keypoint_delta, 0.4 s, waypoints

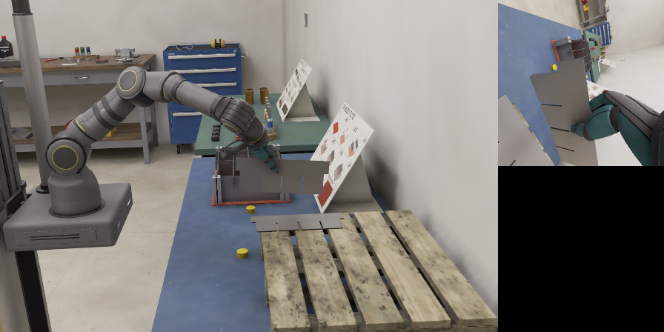R 51 435 1260, 52 85 2, -1 -1 100, 0, tips 13 34 104, 19 44 105, 7 44 105. Base. Camera 1444, -1 32 95, 100 3 0

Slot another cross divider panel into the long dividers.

R471501631503498505503498505t502518492i498491496m498491495 B500500500
